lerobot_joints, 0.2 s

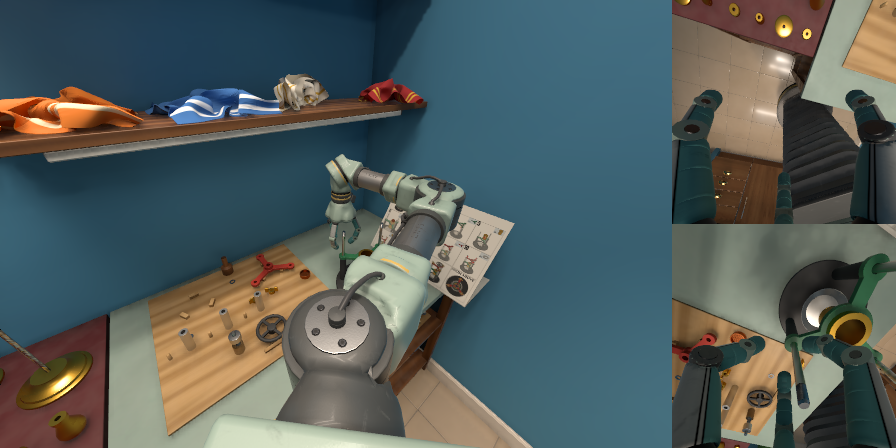R joints 88 123 -88 89 -125 110 -20, 82 -721 173, 0 1 -100, -64 77 1, 48, tips 0 -33 146, 27 16 146, -27 16 146. L joints 110 9 -89 90 -109 116 -47, 452 -29 325, 0 0 -100, 0 -100 0, 142, tips 0 82 147, 71 -41 147, -71 -41 147. Torso joints 378. Base. Head -84 32. Camera 33 -92 635, 9 -84 -53, -99 -10 0
{"right_j1.pos": 88.1, "right_j2.pos": 122.9, "right_j3.pos": -88.0, "right_j4.pos": 88.9, "right_j5.pos": -124.6, "right_j6.pos": 110.4, "right_j7.pos": -19.5, "right_grip.pos": 34, "right_thumb_x.pos": 0.0, "right_thumb_y.pos": -32.7, "right_thumb_z.pos": 145.9, "right_index_x.pos": 27.5, "right_index_y.pos": 16.0, "right_index_z.pos": 145.7, "right_middle_x.pos": -27.5, "right_middle_y.pos": 16.3, "right_middle_z.pos": 145.6, "left_j1.pos": 110.3, "left_j2.pos": 8.9, "left_j3.pos": -88.5, "left_j4.pos": 89.7, "left_j5.pos": -108.6, "left_j6.pos": 116.0, "left_j7.pos": -46.7, "left_grip.pos": 100, "left_thumb_x.pos": 0.0, "left_thumb_y.pos": 82.0, "left_thumb_z.pos": 146.6, "left_index_x.pos": 71.1, "left_index_y.pos": -41.0, "left_index_z.pos": 146.5, "left_middle_x.pos": -71.1, "left_middle_y.pos": -41.0, "left_middle_z.pos": 146.5, "t1.pos": 378.4, "forward.pos": 0.0, "left.pos": 0.0, "turn_left.pos": 0.0, "pan.pos": -84.0, "tilt.pos": 32.1}

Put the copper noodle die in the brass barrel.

{"right_j1.pos": 93.6, "right_j2.pos": 113.5, "right_j3.pos": -96.2, "right_j4.pos": 84.7, "right_j5.pos": -124.4, "right_j6.pos": 105.2, "right_j7.pos": -11.8, "right_grip.pos": 38, "right_thumb_x.pos": 0.0, "right_thumb_y.pos": -35.2, "right_thumb_z.pos": 146.3, "right_index_x.pos": 30.6, "right_index_y.pos": 17.1, "right_index_z.pos": 146.2, "right_middle_x.pos": -30.1, "right_middle_y.pos": 18.0, "right_middle_z.pos": 146.2, "left_j1.pos": 110.6, "left_j2.pos": 9.0, "left_j3.pos": -88.4, "left_j4.pos": 89.7, "left_j5.pos": -108.4, "left_j6.pos": 116.3, "left_j7.pos": -46.9, "left_grip.pos": 100, "left_thumb_x.pos": 0.0, "left_thumb_y.pos": 82.0, "left_thumb_z.pos": 146.6, "left_index_x.pos": 71.1, "left_index_y.pos": -41.0, "left_index_z.pos": 146.5, "left_middle_x.pos": -71.1, "left_middle_y.pos": -41.0, "left_middle_z.pos": 146.5, "t1.pos": 375.6, "forward.pos": 0.0, "left.pos": 0.0, "turn_left.pos": 0.0, "pan.pos": -84.0, "tilt.pos": 32.1}
